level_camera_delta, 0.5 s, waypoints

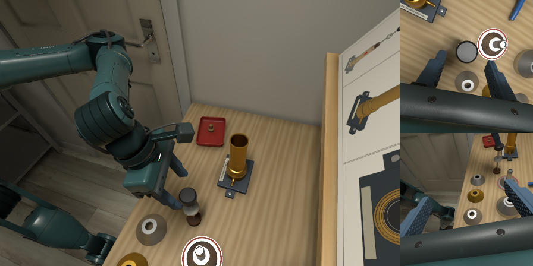R -235 310 -110, 10 41 91, 99 -4 -9, 110. L -75 412 205, 35 94 -5, -13 0 -99, 60. Base. Camera 591, -6 77 64, 100 7 0

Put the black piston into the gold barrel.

R500500500 L522557499500500501500 B500500500
